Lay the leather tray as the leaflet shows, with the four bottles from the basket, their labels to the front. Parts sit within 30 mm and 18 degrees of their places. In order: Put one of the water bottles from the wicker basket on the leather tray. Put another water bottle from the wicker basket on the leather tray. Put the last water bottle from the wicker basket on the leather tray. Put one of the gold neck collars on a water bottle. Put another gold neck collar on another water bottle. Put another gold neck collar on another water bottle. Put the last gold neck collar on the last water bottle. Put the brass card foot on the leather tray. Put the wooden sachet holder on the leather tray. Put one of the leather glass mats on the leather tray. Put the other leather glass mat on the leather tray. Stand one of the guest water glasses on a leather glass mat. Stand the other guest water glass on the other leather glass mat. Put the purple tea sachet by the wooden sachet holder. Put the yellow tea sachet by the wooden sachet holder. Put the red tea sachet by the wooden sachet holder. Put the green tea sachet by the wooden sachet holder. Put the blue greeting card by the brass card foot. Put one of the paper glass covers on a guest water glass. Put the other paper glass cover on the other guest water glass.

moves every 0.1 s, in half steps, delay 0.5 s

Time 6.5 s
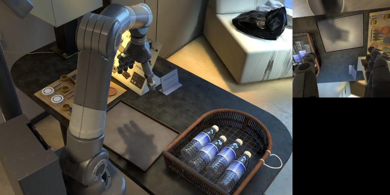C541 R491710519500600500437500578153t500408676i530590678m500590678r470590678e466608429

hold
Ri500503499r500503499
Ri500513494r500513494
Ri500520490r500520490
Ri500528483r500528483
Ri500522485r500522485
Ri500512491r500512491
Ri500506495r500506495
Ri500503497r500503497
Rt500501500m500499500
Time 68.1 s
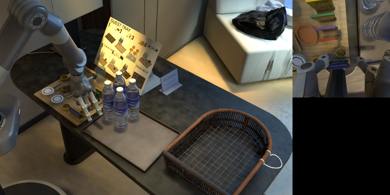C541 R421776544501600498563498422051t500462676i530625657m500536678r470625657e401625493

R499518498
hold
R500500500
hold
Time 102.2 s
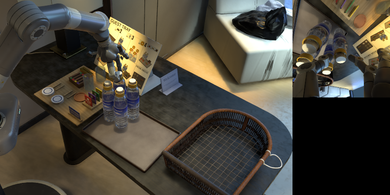C541 R467733558529596505509492599051t500460676i530612667m500534679r470612667e405623476

R428514603496466511500i500503497
R430516602496466511500i500505496r500503497
R428516601495466509500r500503497
R428518601495466509500r500503497
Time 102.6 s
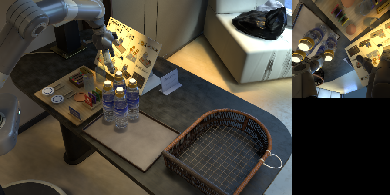C541 R457725572523597508492494599100t500437676i530621660m500560679r470620662e405624481

R428522601495468509500
R435536596495468506500r500505496
R438554590495470506500r500506495e484574591
R446576577496474505500e485580582
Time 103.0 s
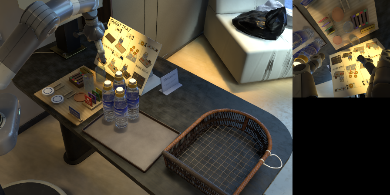C541 R441728595512599508467496594103t500436676i530621661m500562678r470618663e409634496

R456594561495480504500r500505496e484582571
R470608543498486501500r500505496
R482614526500490500500r500505496
R495604509r500503497
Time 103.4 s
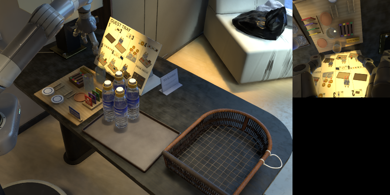C541 R423735619503600504442498581103t500436676i530623658m500562678r470617664e406651523

R500586503
R502564499
R502544499
R500522500
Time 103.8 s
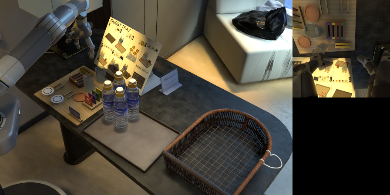C541 R414757631499600500431499572103t500436676i530623658m500562678r470622660e403668536

hold
hold
R502498499
hold
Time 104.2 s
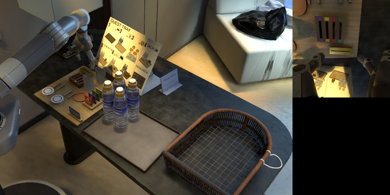C541 R414773632499600500430499572103t500436676i530623658m500562678r470624657e404675538

hold
R501522502
R502544503501500502500
R501548502e506536508
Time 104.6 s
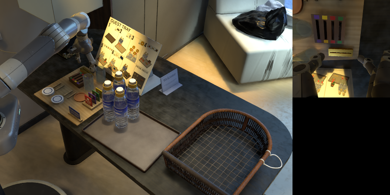C541 R414776632500600501430499571103t500436676i530623658m500562678r470624657e405676538

R500536500e506530505
R499518498500500500500
hold
R500502500
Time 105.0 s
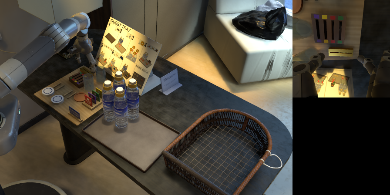C541 R414777632500600501430499572103t500436676i530623658m500562678r470624657e404677538

hold
Rt500504500i500501499m500495500
Rt500505500
R500500500m500494500
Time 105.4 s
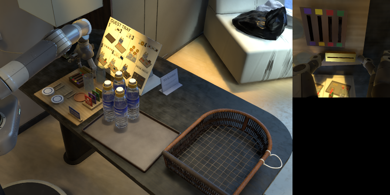C541 R414785633499600501430498572103t500436676i530623658m500562678r470624657e405683539

Ri500502498m500495500
Rt500503500m500495500
Rt500503500m500495500
Rt500504500m500499500
Rt500506500i500501499m500489500r500498502
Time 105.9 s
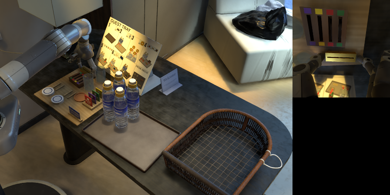C541 R414786633499600501430499572098t500438676i530623659m500558678r470624657e405683540

Rt500514500i500498502m500477498r500493506
Rt500520499i500494505m500467495r500493506
R502496499i500492506m500469495r500492506
R502476499t500523498i500492506m500468494r500492506
R502450499i500494504r500492506
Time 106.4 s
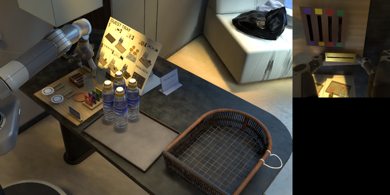C541 R414786633499600501430499572092t500440676i530622659m500555678r470624657e405683540

R499416496i500498501r500492505
R500396487r500492505
R501388469i500502498r500492505
R501394446500498500500m500467494r500492505
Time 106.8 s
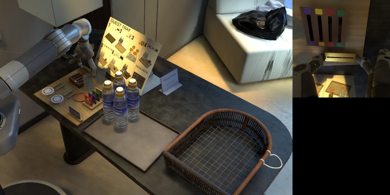C541 R414784633499600501430499571088t500441676i530611668m500552678r470615665e405682539

R503416419e531416423
R505444398498498501500
R508474385
R506494380
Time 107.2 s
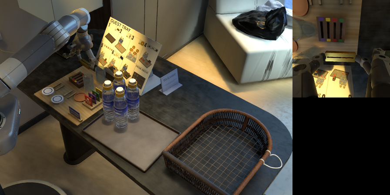C541 R414767631499600501430498571088t500441676i530604673m500552678r470606670e405672536

R504510378498498501500
R504516378e520460409
R504518378498498501500
R506518380
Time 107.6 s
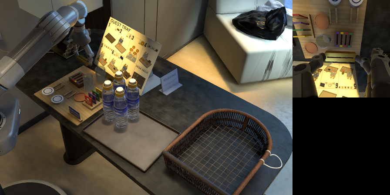C541 R416751609500600502429498570088t500441676i530602674m500552678r470600675e412649514

R504516381498498501500
R504516381e495472415
R510518381498498501500
R517520381498498501500
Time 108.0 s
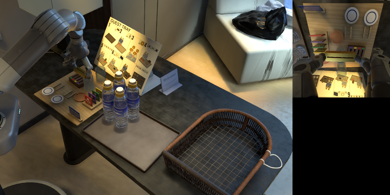C541 R416754585499600502428498569088t500441676i530602674m500552678r470600675e416641498

R527520384498498501500
R537520388
R551520395497498500500e495500428
R560522401497496500500e503510432
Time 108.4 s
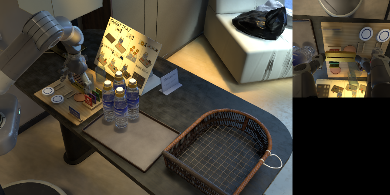C541 R418759556499600502427498568088t500441676i530602674m500552678r470600675e415632474

R573524408e506516440
R585522417500498500500
R592522426
R594522432497498500500
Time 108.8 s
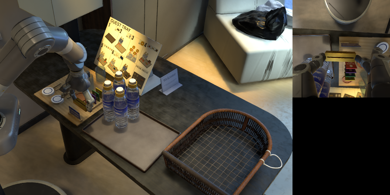C541 R426763531499600502426498567088t500441676i530602674m500552678r470600675e412629456

R597522436497498500500
R601520438499498498500
R601522435
R601522438500498497500
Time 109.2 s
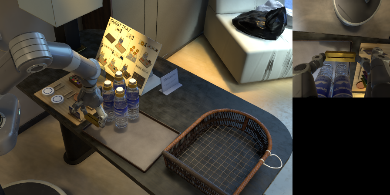C541 R441768514498600502424498565088t500441676i530602674m500552678r470600675e413632446

R596524441e526550475
R593524441499498498500e527552479
R579526449
R562528462
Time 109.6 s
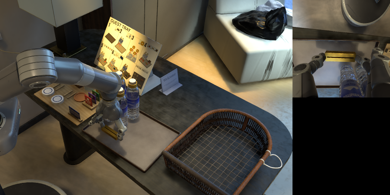C541 R463773499498600501423498564088t500441676i530602674m500552678r470600675e418640438

R535532480
R512530493
R498518501
hold
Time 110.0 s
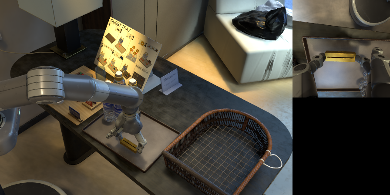C541 R486780484498600501422497563088t500441676i530602674m500552678r470600675e425654432

R498500501500498500500
hold
hold
R498502501t500517499i500505497m500475496r500499500
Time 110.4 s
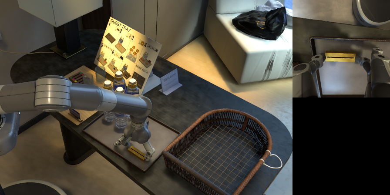C541 R490786482498600501422498563088t500441676i530602674m500552678r470600675e428659432

R500504500t500506500i500502499m500491500
R500502500t500499500i500501500m500501500r500501500
Rt500498500m500502500r500501500
Rt500497500m500503500
Rt500496500i500498501m500503500
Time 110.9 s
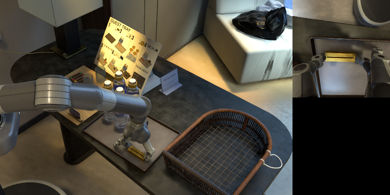C541 R490786482499600501422498562088t500441676i530602674m500552678r470600675e428659432

Rt500494500i500511493m500507500r500512493
R500498500t500494500i500517489m500507500r500514491
R500476500t500494500m500507500r500512492
R491454502500502500500t500499500i500510492m500502500r500513490
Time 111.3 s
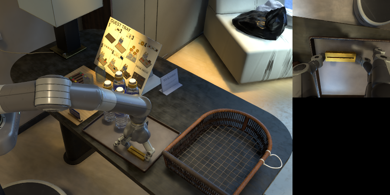C541 R490786482499600501422498562093t500439676i530602674m500555678r470600675e428659432

R455452507502510499500t500503500i500509492r500514489
R416462512502520499500i500509492m500499500e455440481
R391472513502526499500i500508493r500505496e448436485
R381478516502528499500i500503497r500503497e446432496
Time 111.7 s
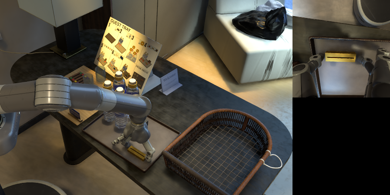C541 R490786482498600501422498562104t500434676i530613666m500561678r470611669e428659432

R379480520502528499500i500505496e448434505
R381482526502530499500i500504496
R387482537503532500500i500505496r500504497
R393480555503534500500i500505496
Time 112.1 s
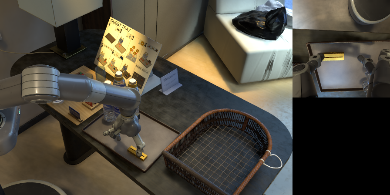C541 R474776484500600502431499572104t500436676i530620661m500562678r470623659e418645429

R404480572500536500500i500503497r500502498
R417480586500538500500
R436480600502536499500i500501499e491478573
R450480609502536499500i500503497e501490573
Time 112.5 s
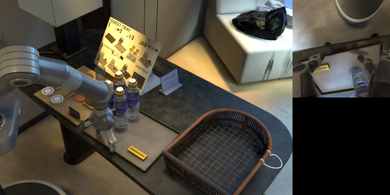C541 R448772490503600503449499586103t500436676i530622660m500562678r470622659e407630434

R462480615502536499500
R470480619502534499500
R473482619502534499500
R475482618502534499500
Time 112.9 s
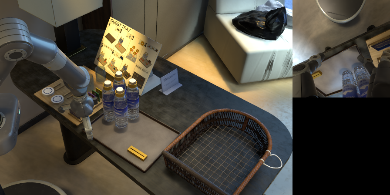C541 R430767509506600502475500597103t500436676i530622659m500562678r470625657e401621450

R476482620500534497500e513518579
R476482620500532497500
R476480620500532497500
R475480618500534497500
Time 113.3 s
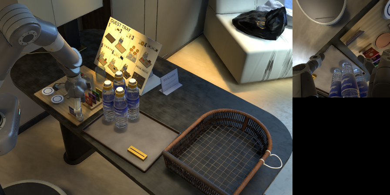C541 R423763534508600500503500600103t500436676i530622659m500562678r470624657e403621469

R475480618500534497500
R477482618500532497500e495536585
R476488620499532496500e493544589
R475500618499534496500e486552594
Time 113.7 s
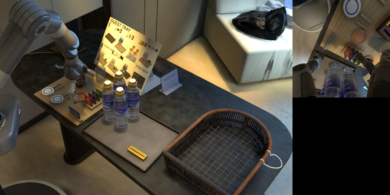C541 R418759561509600497529500596103t500436676i530622659m500562678r470624657e405626488

R477520614500532497500
R480540601500528497500
R485560572500520497500
R491568545502512499500
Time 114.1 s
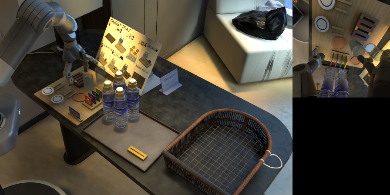C541 R412755587510599493553500585103t500436676i530622659m500562678r470624657e404635508

R497560520
R502544506503500498500
R500522500
hold
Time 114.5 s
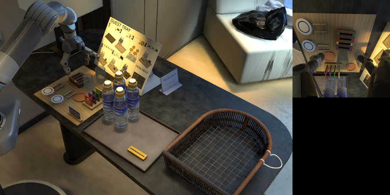C541 R407763609510599489570501571103t500436676i530622659m500562678r470624657e400650528

R502500499
hold
R502502499t500504500i500502498m500496500
R502514499t500505500m500495500
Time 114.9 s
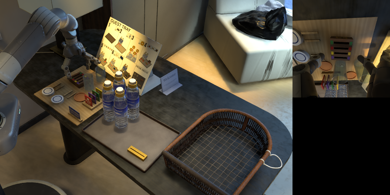C541 R407773612510599490572500570103t500436676i530622659m500562678r470624657e400656532

R503530500m500495500
R503540500i500503497m500496500e510528507
R503540500t500502500m500497500
R502532499t500502500
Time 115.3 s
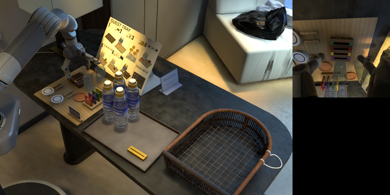C541 R407773612510599491572499570103t500436676i530622659m500562678r470624657e400656532

R500522500t500500501m500497500
R499512498t500506500i500502499m500489499r500496503
Rt500501500i500504496m500497500r500500499
R500500500t500501500m500503500r500501499
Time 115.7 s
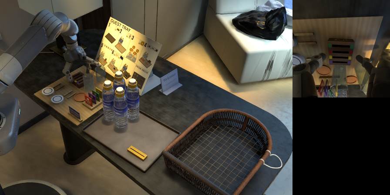C541 R408781612510599490572499570093t500440676i530621661m500556678r470624657e401661534

R500500500
Rt500504500m500495500
Rm500495500
Rm500495500
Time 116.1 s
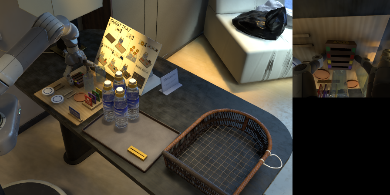C541 R408784612510599490572499570084t500443676i530621660m500550678r470622659e402663535

Rt500505500m500495500
Rm500495500
Rt500499500m500499500
Rt500502500i500499501m500495500r500499501
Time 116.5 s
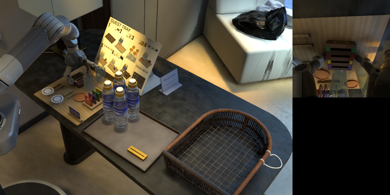C541 R408784612510599491572499570082t500445676i530624657m500550678r470625657e402663535

Rt500506499i500495505m500490499r500494505
R500496500t500509499i500493506m500487498r500493506
R498476497500498500500t500509499i500493506r500492506
R494450495500494500500t500510499i500492506m500486498r500492506
R485420491500484500500i500492506r500492506
R480398487498476501500i500492506r500492505
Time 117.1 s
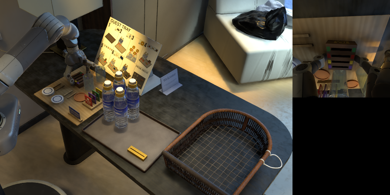C541 R408784612510599491572499570077t500447676i530624657m500547678r470624657e402663535

R483384481498472501500i500492505r500492505e492428453
R494382472500470500500i500492505r500492505
R512386463500468500500i500493504r500492505
R530392454498468501500i500493504r500492505
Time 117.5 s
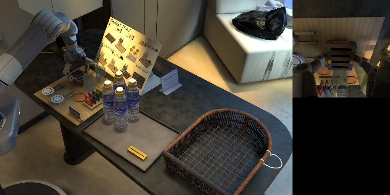C541 R406774611511599491567499574075t500448676i530614666m500546678r470613666e400656532

R550404447498470501500r500492504
R568418440498472501500
R582434437498474501500i500497501
R591448435498476501500e518476431
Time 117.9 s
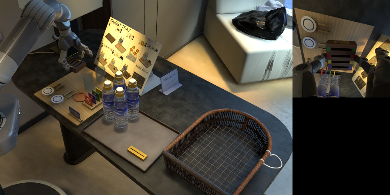C541 R404752606513599494551498586075t500448676i530606671m500546678r470605671e399643523

R594456432497478500500i500497501r500498501e518484435
R597458433497480500500i500496501e513486442
R597460436498480501500
R597460436500480500500
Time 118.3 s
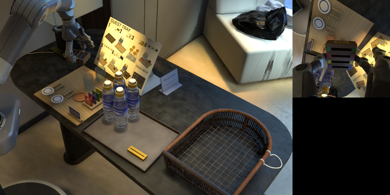C541 R416732595513599497530498595075t500448676i530600674m500546678r470596676e398629507

R596462434499478498500
R594462432499478498500
R596468431500482500500
R599476429500484500500
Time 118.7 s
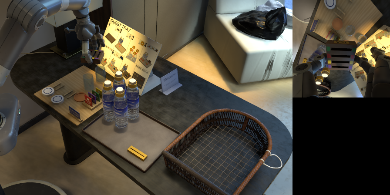C541 R437722580514599499513499599075t500448676i530595676m500546678r470595676e401625492

R597486426499484498500e526514462
R594494425499486498500
R593506421499488498500
R592516419500492500500
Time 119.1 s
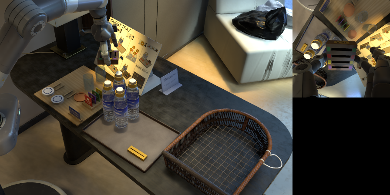C541 R458714565514599501496499600075t500448676i530594676m500546678r470594677e403623481

R587524420500494500500
R585534420499496498500
R580546421499496498500
R575554424500494500500e540544467
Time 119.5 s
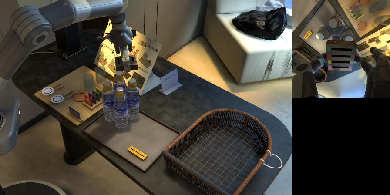C541 R479712549514599503485499599075t500448676i530594676m500546678r470594677e408626472

R566568429500490500500e540548464
R558582435499484498500e537550466
R545596447500474497500
R533604457500468497500
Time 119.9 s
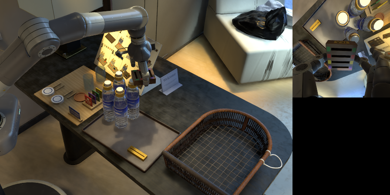C541 R501720528513599503479499598075t500448676i530594676m500546678r470594677e417634464

R518614468499462498500
R507618480500458500500
R497618490502456499500e529566472
R491612495500456497500e525564476
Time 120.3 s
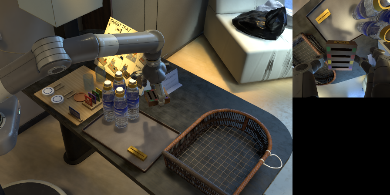C541 R514738514512599505467499594075t500448676i530594676m500546678r470594677e426646456

R489598499500462497500
R491582502500468500500
R494562499500482500500
R499542498502494499500
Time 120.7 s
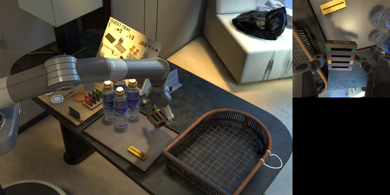C541 R516764509510599509439499579075t500448676i530594676m500546678r470594677e433660451

R499520498
R499504498500500500500
hold
hold
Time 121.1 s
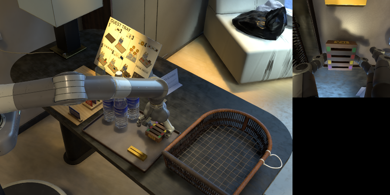C541 R515783509508599511422499563075t500448676i530594676m500546678r470594677e437671449

R498502501t500507500m500489499
Rt500502500m500496500
Rt500499500m500501500
R500500500t500498500m500503500
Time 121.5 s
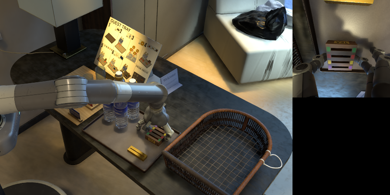C541 R514785509508599511422499562075t500448676i530594676m500546678r470594677e437672449

R500498500t500498500m500503500
R500492500
R500472500t500498500i500502499m500502500r500502499
R500450500t500495500i500511495m500507500r500511494
R500420497t500493500i500520489m500510500r500519490
